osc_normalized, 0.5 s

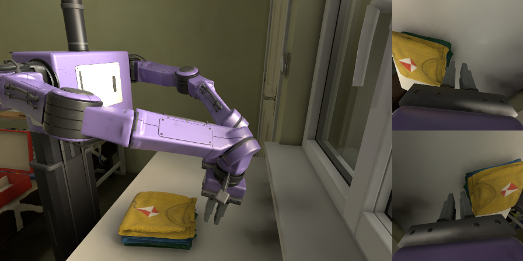R 581 -162 851, -26 1 -97, -92 -30 24, 16. L 543 -59 851, -20 -16 -97, 92 30 -25, 16. Base. Camera 725 -648 1258, -34 88 -33, 93 36 1

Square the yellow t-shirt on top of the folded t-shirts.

[-0.026, -0.003, -0.134, -0.021, 0.080, -0.001, 0.86, -0.013, 0.007, -0.133, -0.018, 0.070, -0.001, 0.86, 0.000, 0.000, 0.000]
